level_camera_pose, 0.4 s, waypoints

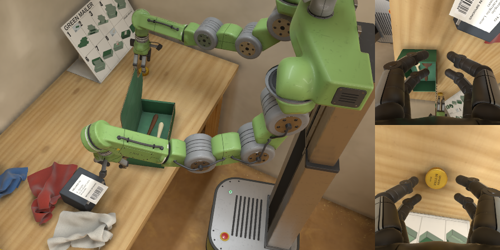R -178 1236 1314, -5 100 1, -18 0 -98, 63, tips 18 -40 147, 18 39 146, -18 40 147, -18 -39 147. L -221 1118 715, 4 95 30, -99 0 14, 30, tips 18 23 146, 18 -23 147, -18 -23 146, -18 22 147. Base. Camera 2113, 2 79 61, 100 -2 0
R455809579495600501482500402063t500500500i500500500m500500500r500500500 L445780429504595530401500514030t500500500i500500500m500500500r500500500 B500500500

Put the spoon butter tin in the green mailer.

R457818578483598503482500402056t500503500i500495500m500495500r500505500 L445779429504595530401499514030i500499500r500501500
